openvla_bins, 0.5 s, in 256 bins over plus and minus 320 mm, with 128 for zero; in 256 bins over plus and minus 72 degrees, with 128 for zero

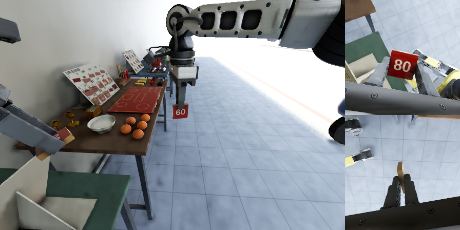R 24 -36 416, 0 86 52, -21 -50 84, 9. L -202 38 217, 38 64 66, 74 22 -64, 49. Base. Camera 498, 0 -86 -52

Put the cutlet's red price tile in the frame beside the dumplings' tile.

128 128 128 128 128 128 0 128 128 128 128 128 128 83 137 130 157
